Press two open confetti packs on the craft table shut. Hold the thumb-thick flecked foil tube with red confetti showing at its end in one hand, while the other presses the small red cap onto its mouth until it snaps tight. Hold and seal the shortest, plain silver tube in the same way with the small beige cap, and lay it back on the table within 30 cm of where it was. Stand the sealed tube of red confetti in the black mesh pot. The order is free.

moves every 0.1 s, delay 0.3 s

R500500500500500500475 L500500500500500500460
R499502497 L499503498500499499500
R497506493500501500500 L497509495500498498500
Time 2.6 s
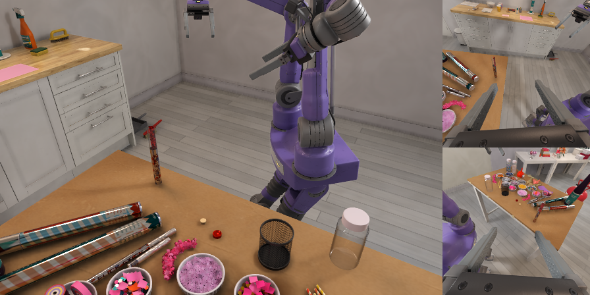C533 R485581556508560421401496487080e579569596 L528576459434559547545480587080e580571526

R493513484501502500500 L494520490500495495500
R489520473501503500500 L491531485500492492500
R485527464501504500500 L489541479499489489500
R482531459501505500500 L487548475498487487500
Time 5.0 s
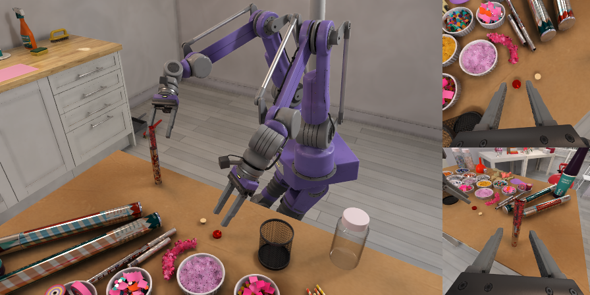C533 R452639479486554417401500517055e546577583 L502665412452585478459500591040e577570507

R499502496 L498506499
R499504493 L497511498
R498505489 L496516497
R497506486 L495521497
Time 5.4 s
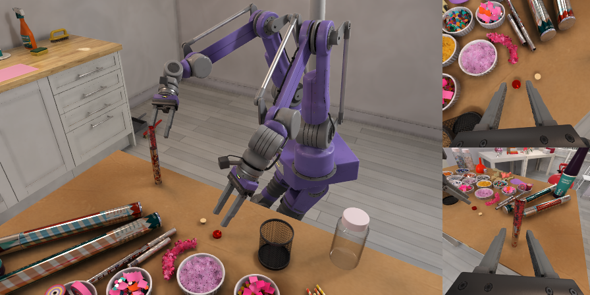C533 R452640478486554417401500517042e546577583 L501666412452585478459500591040e577570507

R496508484501500500500 L495523497
R497508483 L496520498
R497507483 L498514499
R497507485 L499508500
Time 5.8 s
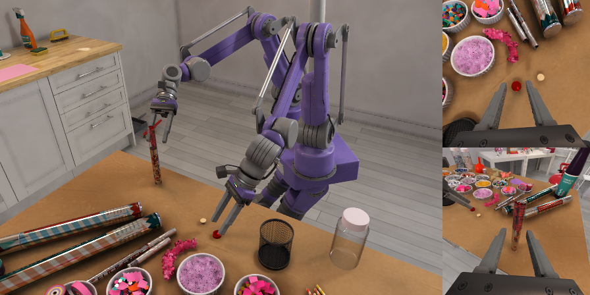C533 R451641474486554417401500517042e544579581 L500672411452585478459500591040e574571502

R498506488 L500505500
R499504492
R499502495
R499501497
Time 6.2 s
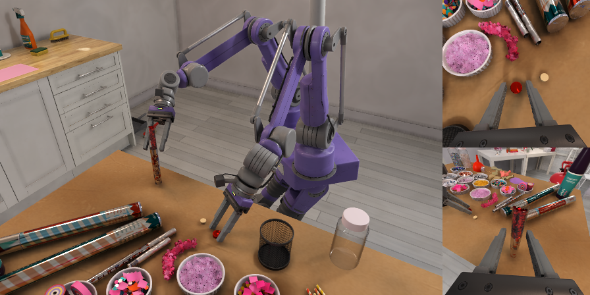C533 R450645466486555417401500517042e540582576 L499678411452585478459500591040e571572498

hold
hold
R500500500500500500460 L500500500500500500460
R500500500500500500460
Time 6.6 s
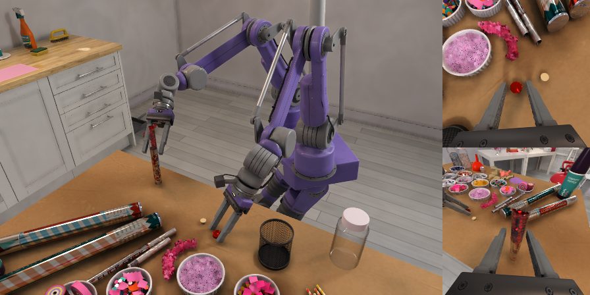C533 R449646464486555417401500517042e539583575 L499679411452585478459500591040e571572498

R500500500500500500460
R500500501500500500469
hold
R500500500
hold
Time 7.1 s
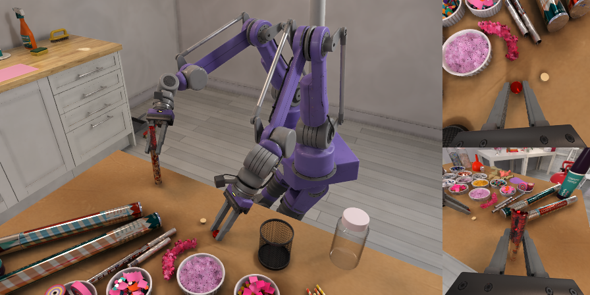C533 R449646464486555417401500517021e539583575 L499679411452585478459500591026e571572498

hold
hold
hold
R500499500 L499490501500501500500
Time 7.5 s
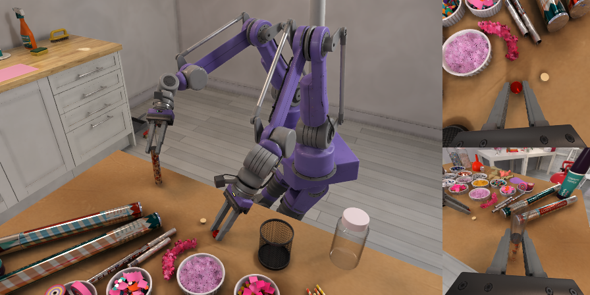C533 R449646464486555417401500517021e539583575 L499679411452585478459500591026e571572498

R500498500 L496479505500502501500
R500495500 L487468518500508502500
R500493501 L476461531500514504500
R500491501 L470457538501517505500
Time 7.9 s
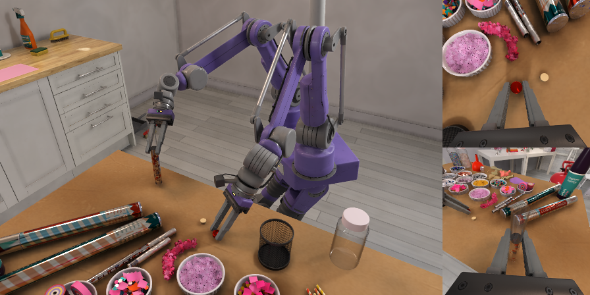C533 R449646464486555418401500517021e539583575 L498677411452585479459500591026e571572499

R500491500 L469457540501518505500
R500492499 L469457541501518506500
R500493500 L469457541501518507500
R500494500 L469457541500518507500
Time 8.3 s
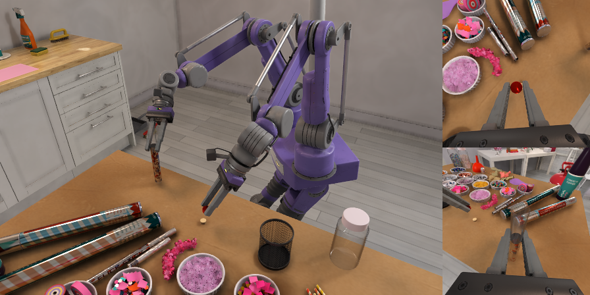C533 R449643465486555418401500517021e539582575 L490661422445583488475498597026e577570508

R500496500 L469457541500518507500
L469457541501518507500
L469457540501518508500
L470458538500517508500
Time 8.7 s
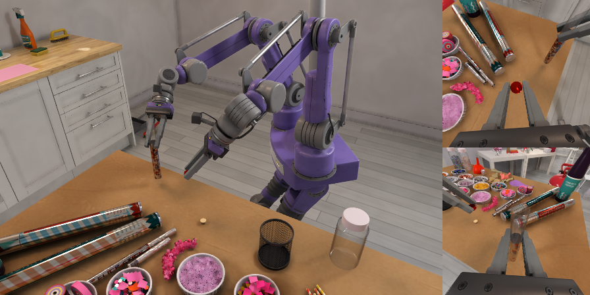C533 R449640464486555418401500517021e540582576 L477643440438578504502497600026e582569513

L473462536500515508500
L480471527501511506500
L488482517501507504500
L495492508500504502500
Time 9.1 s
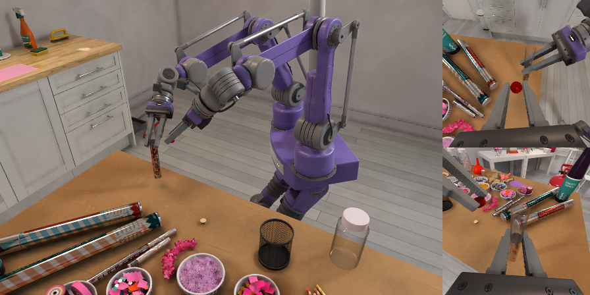C533 R449640464486555417401500517021e540582576 L464624457433572521528499596026e583569513

hold
L500500500
hold
L499500500
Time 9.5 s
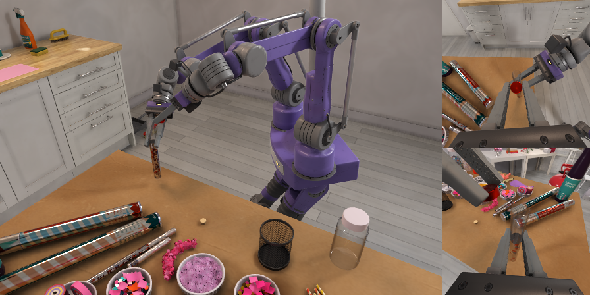C533 R449640464486555417401500517021e540582576 L458616465432567529539500592026e582569512

L497498501
L494497503
L491499505
L488501505
L488503505
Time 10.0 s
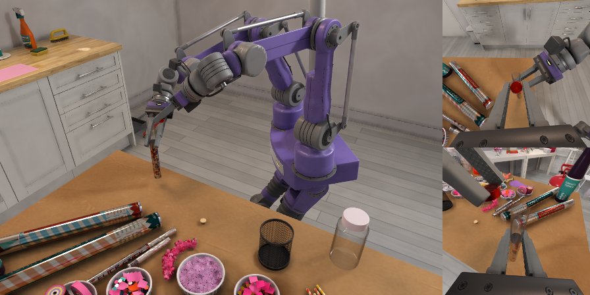C533 R449640464486555417401500517021e540582576 L457615466432567529540500592026e581569512

L489504505
L492505503
L494504502
L496503502
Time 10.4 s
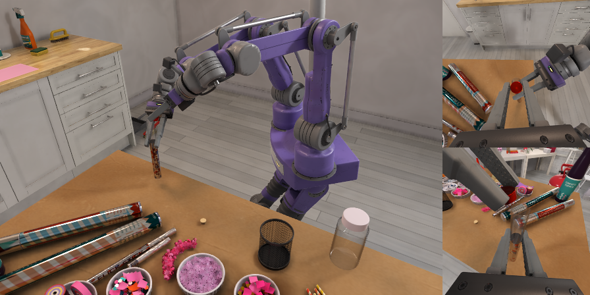C533 R449640464486555417401500517021e540582576 L453615468432567529540500592026e580569510

L496502502
L496501502
L496501501
L497501501498499495500
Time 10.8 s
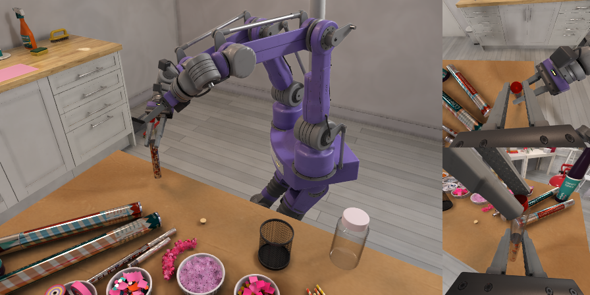C533 R449640464486555417401500517021e540582576 L450617469432567529540500592026e578570510

L498501501496499490500
L498502501495500488500
L498502501495500488500
L499503500496500489500
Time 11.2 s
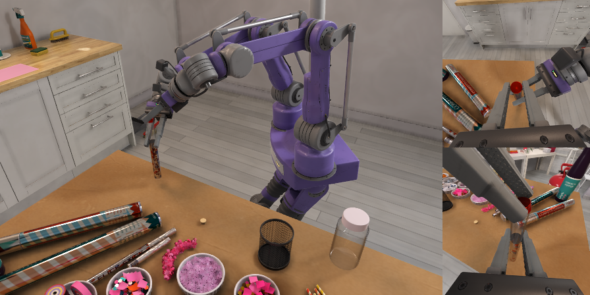C533 R449640464486555417402501517021e540582576 L449618469434570528539500592026e577570509

L500503500496500491500
L501504500498500495500
L501504500
L501504500
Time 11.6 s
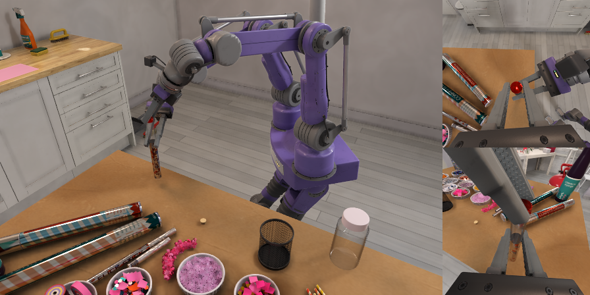C533 R449640465486554417402501517021e540582576 L449619470448582522539500592026e572571506

L501505500
hold
hold
hold
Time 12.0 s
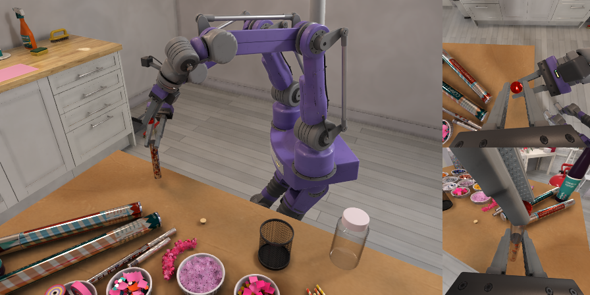C533 R449640464486555418401500517021e540582576 L449619469451585521539500592026e571571505

L500501500
L500499500500500499514
L500499501
hold
hold
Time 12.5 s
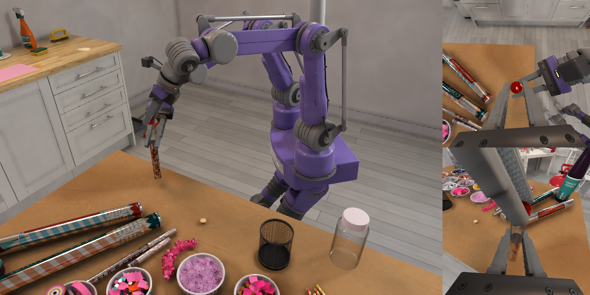C533 R449640464486555417401500517021e540582576 L449620469451585521539500592026e571571505

hold
hold
L500501500500500501500
L499503500501500503500
L499506500502501506500
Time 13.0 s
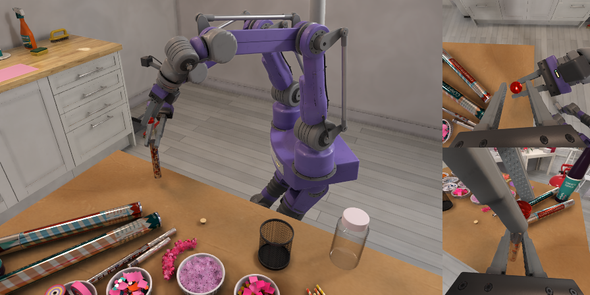C533 R449640464486555417401500517021e540582576 L449619470452585521539500592040e571571505

L500508499503501508500
L500510499504500510500
L500511500505500511500
L500511500505500510500
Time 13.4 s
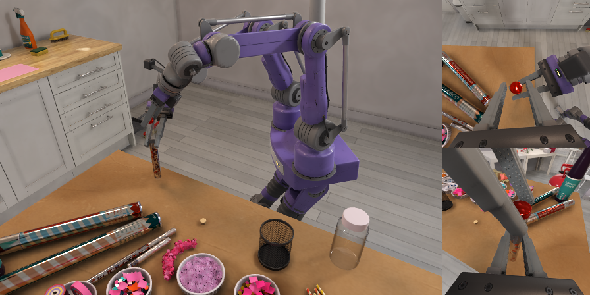C533 R449640464486555417401500517021e540582576 L449621470447581523540500592040e572571506

L500509500504500509500
L500506500502500507500
L500504500501500504500
hold
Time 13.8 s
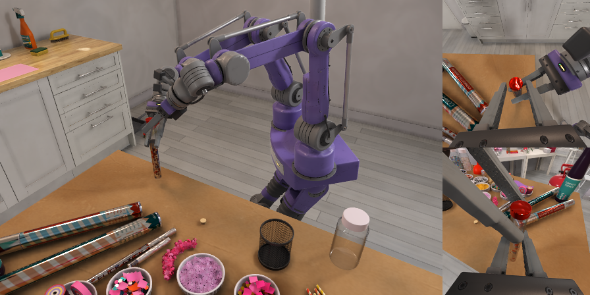C533 R449640464486555417401500517021e540582576 L449626469435571528540500592040e576570508

hold
L500500500500500500460
L500500500
hold
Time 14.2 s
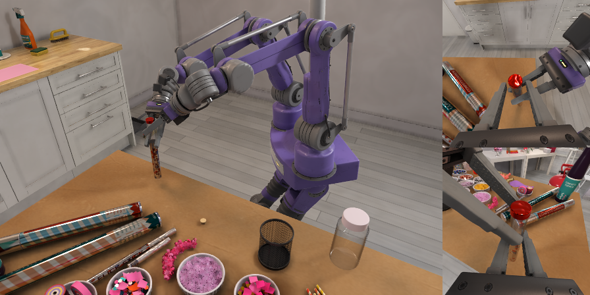C533 R449640464486555417401500517021e540582576 L449627469432567529539500592040e577570509

hold
hold
hold
hold
hold
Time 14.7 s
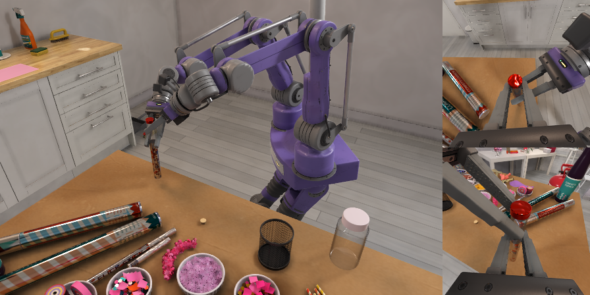C533 R449640464486555417401500517021e540582576 L449627469432567529539500592022e577570509

R500500500500500500529
hold
hold
hold
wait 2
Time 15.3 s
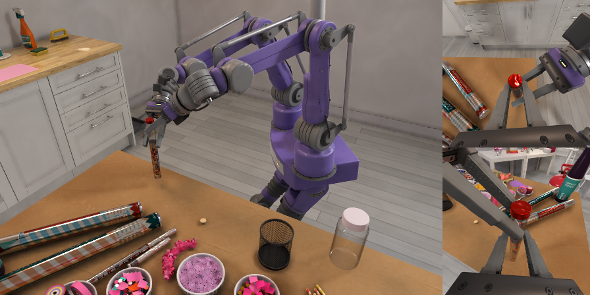C533 R449640464486555417401500517037e540582576 L449627469432567529539500592022e577570509

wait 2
R501500504 L500497499
R502500510 L500494498
R503500517 L499489496
R503500522 L499484494
R503500519 L499479491
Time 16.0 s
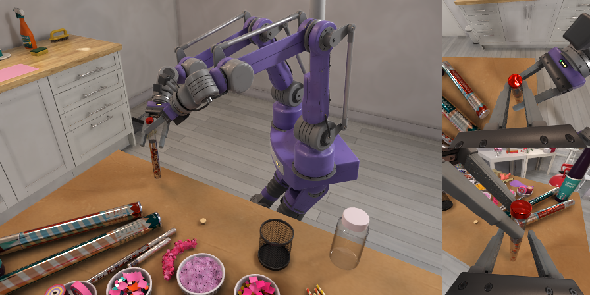C533 R449640465486555417401500517050e540582576 L449627469432567529539500592022e577570509

R502500513 L501477488500499500500
L514479480500496500500
R502500500500500500482 L529481472500492500500
R507501493501499500500 L540482466500488500500
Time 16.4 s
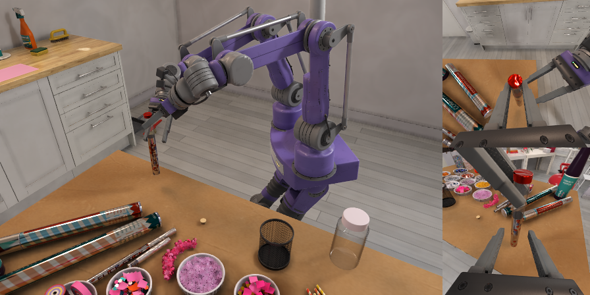C533 R451640473486555417401500517050e543579580 L448620467432567529539500592022e576570508

R513502485503498499500 L544483463500487500500
R522505472506497498500 L545486462500487499500
R530508462508496497500 L545487461500487499500
R534511457509496497500 L546489461500487499500
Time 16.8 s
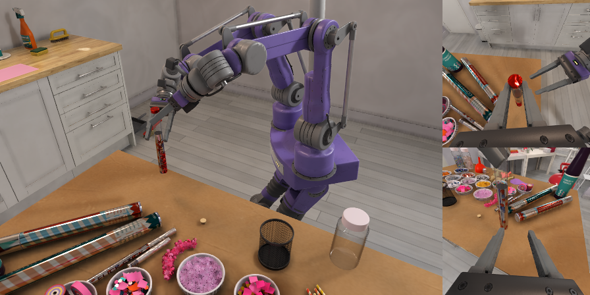C533 R452640473486555418401500517043e544579580 L459612456429567522529500596022e581569512

R535515457509497498500 L546489461500487500500
R534519458509497499500 L546491461500487500500
R533521459508497499500 L546492461500486500500
R532525460507497500500 L546494460500486499500
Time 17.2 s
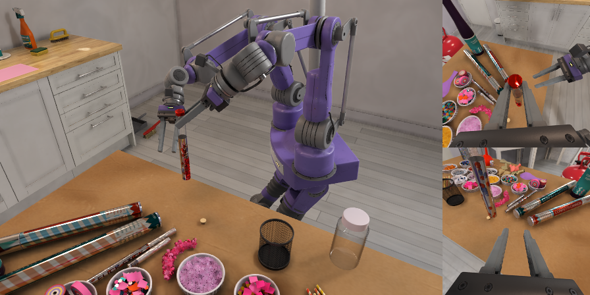C533 R462642461492562422401502512032e544581574 L476606441427567510513500599022e585569518

R531527461507498501500 L547495460499487499500
R529529463506498501500 L548497460499487500500
R526528467505499501500 L548499460500486500500
R519521476504499501500 L547500461500486500500
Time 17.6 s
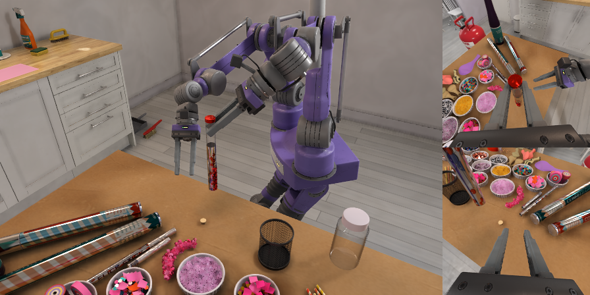C533 R478652441496573431400502508032e543585563 L498602422426567493491500600022e583570522

R512513485503499501500 L546501462500487500500
R505506494 L542502466499488500500
R502502498 L535502471499490500500
L524501479500493500500
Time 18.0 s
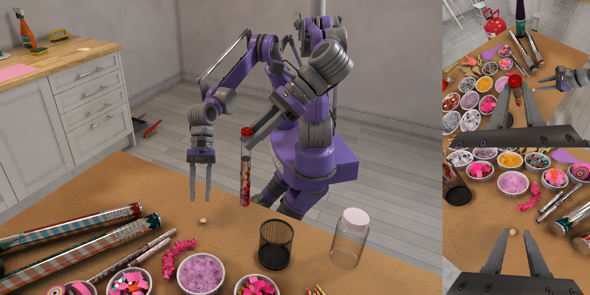C533 R488664427496578437400500506032e543592553 L519601405429567479471500596022e580570520

L515500487500495500500
L507500494
hold
hold
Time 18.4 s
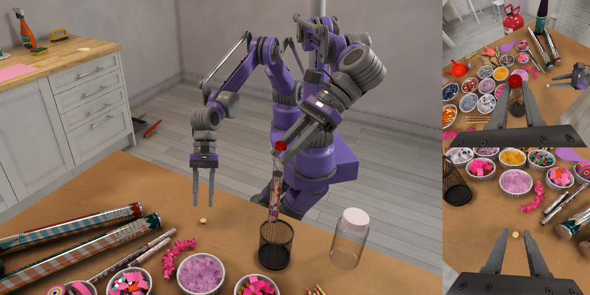C533 R490665425496579438400500505032e543593551 L534602392432567469458500591022e578570516

hold
hold
R500502499 L500505500
R500506499 L500511500
R500512497 L500520500
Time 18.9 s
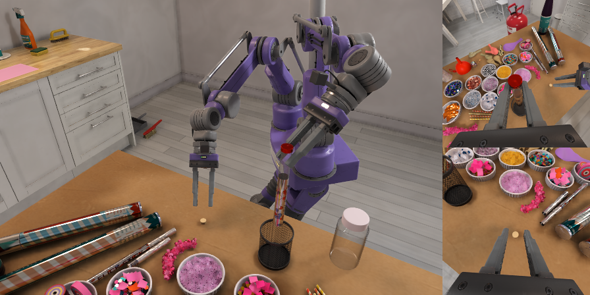C533 R490665425496579438400500505032e543593551 L535602391433567467456500590022e578570515

R499517495 L500528500
R499521494 L500537500
R499522495 L500542500
R500518496 L500543501
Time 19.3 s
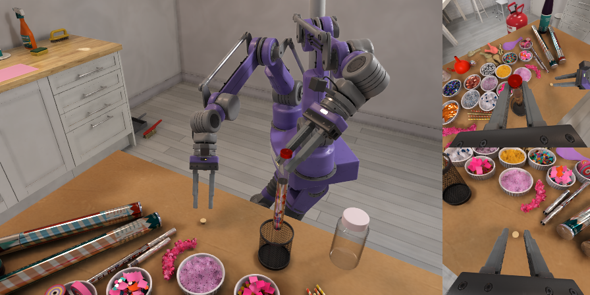C533 R490668424496578438400500505032e543594550 L535607391433567467456500590022e578570516

R500513498 L500539501
R500508499 L500528500
R500505500 L500516500
L500508500
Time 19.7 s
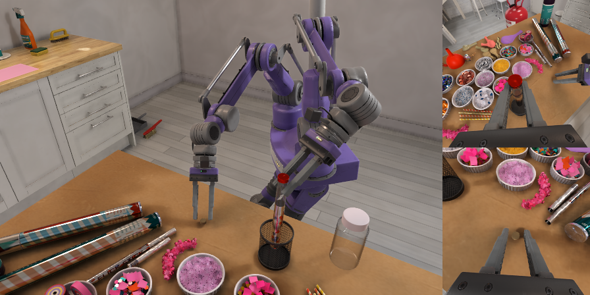C533 R489676422496578438400500505032e541598547 L535624391433566467456500590022e578570515

L500504500
L500502500
hold
R500501501501500500468 L500501500500500499526
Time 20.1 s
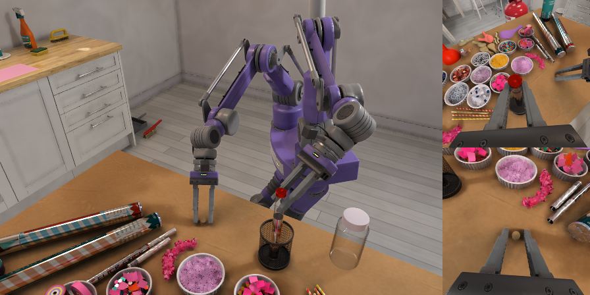C533 R489678422496578438400500505031e541599546 L535632391433567467456500590022e578569513

hold
hold
hold
hold
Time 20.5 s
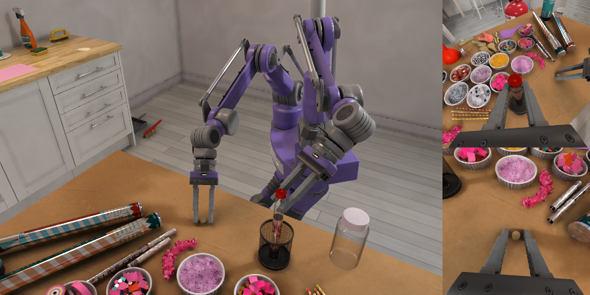C533 R490678422497579438400500506026e541599546 L535633391434567467456501590033e578569513

hold
hold
hold
L500500500
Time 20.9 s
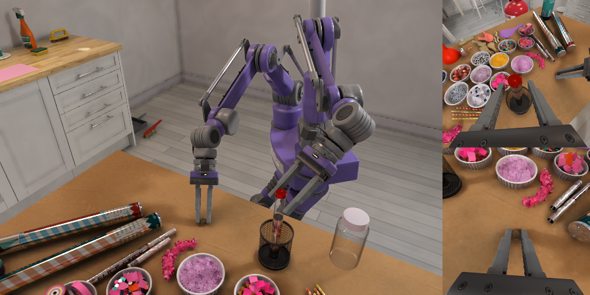C533 R490678422497579438400500505019e541599546 L535633391434567467456501590048e578570513

hold
hold
hold
R499492500500500500500 L501494500
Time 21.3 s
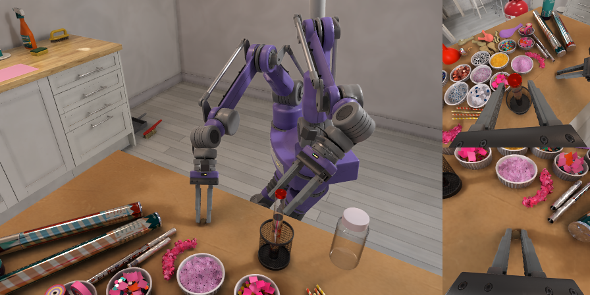C533 R490678422497579438400500505019e541599546 L535633391434567467456501590048e578570513

R497482502499500500500 L503487501
R489470512496500499500 L505476503
R480462522492499498500 L504470505498503499500
R474457527489499498500 L492476507492511493500
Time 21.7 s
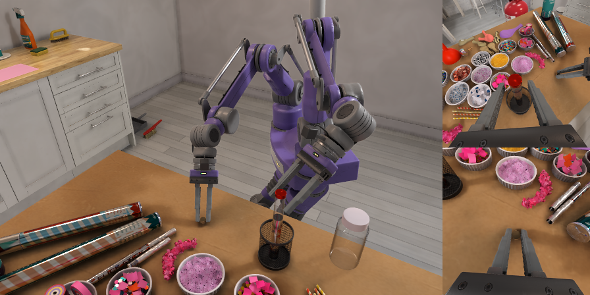C533 R489677422497579438400500505019e541598546 L536632391434567467456501590048e578570514

R472456528488499499500 L478487508485521486500
R472457528488500500500 L468497507481527481500
R472457528488501501500 L465503507478530480500
R471456529488502502500 L464509508477532480500
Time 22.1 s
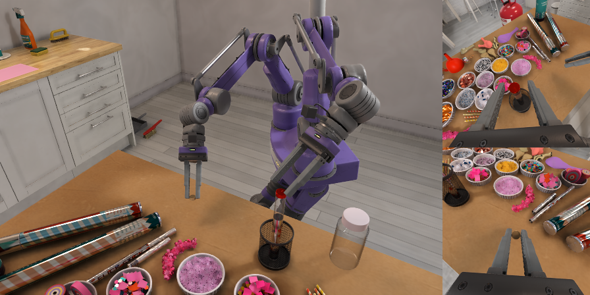C533 R482662430499572431400502505019e541591555 L536621393434568468462507592048e579570516

R472457528488503502500 L464513508478533480467
R477466522490503502500 L464518508478533480500
R484477515493502502500 L464522507478534481500
R492489508 L465526507478534482500
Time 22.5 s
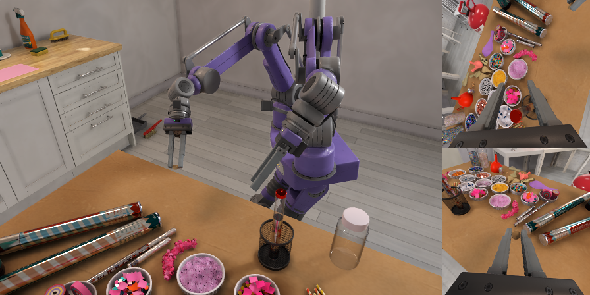C533 R468641444496557418400502506019e541584567 L520623397444578472517544588048e580569515

L466528507479534483500
R500500499 L465531507479535483500
L465533506479535483500
L465535506479535484500
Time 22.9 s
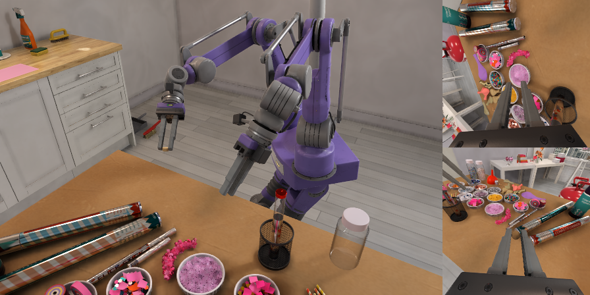C533 R463633450493550414400500508019e543582573 L504633400453583471568555549015e579569511

R500500500 L465535506479535484500
L466535506478535484500
R500500500499500500500 L466535506479535485500
L469532506481532486500
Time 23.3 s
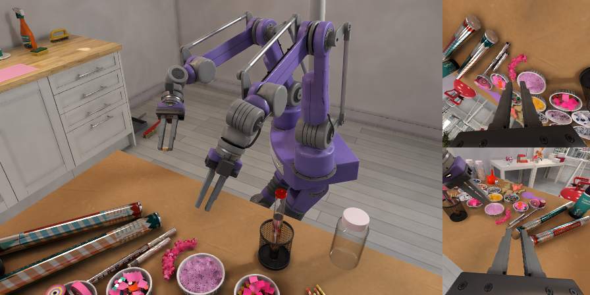C533 R463633450493550414400500508019e543582572 L489647403458585468591541490015e575570505

L473527505484527488500
L481519504488519492500
L489512503493512495500
L495505501
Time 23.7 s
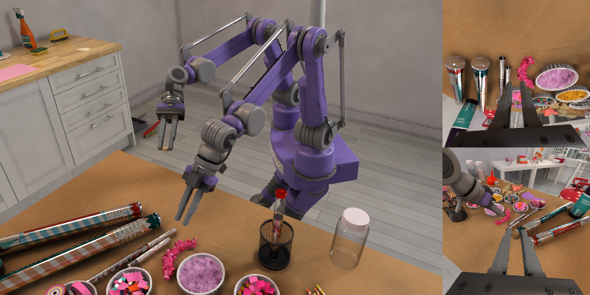C533 R463633450493549413400500508019e543582573 L475662405459583463579511439015e568572499

L498501500499501499500
L500500500500500500500
hold
hold
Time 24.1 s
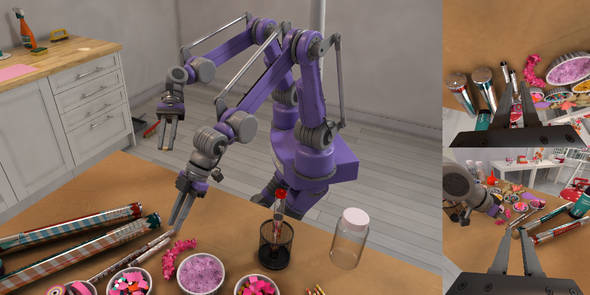C533 R463632450493549413400500508019e543582573 L471666406459582461569500427015e564574496

L500503500
L500508500
L500514500
L500519499
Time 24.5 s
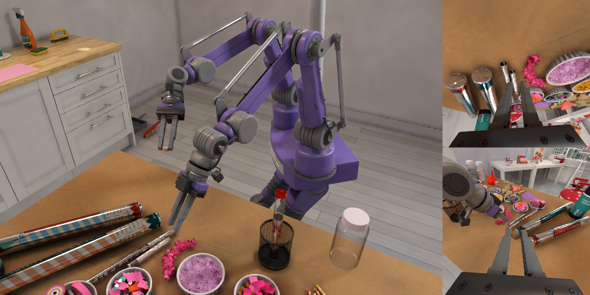C533 R463633450493549413400500508019e543582573 L471666406459582461569500427015e564574496

L500520500
L500517500
L500513501
L499509501500500500507
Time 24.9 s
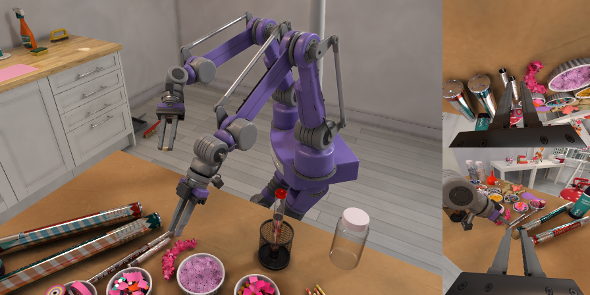C533 R463633450493549413400500508019e543582573 L471673406459582461569500427015e562575494

L497505503
L496502503
L493500500
L490500496
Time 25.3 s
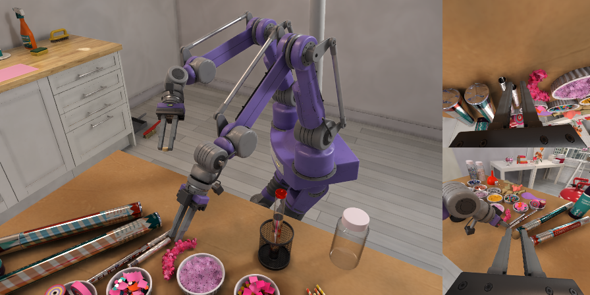C533 R463633450493549413400500508019e543582573 L470678406458582461569500427015e560576492

L487500490
L484500485
L482500483
L482501483
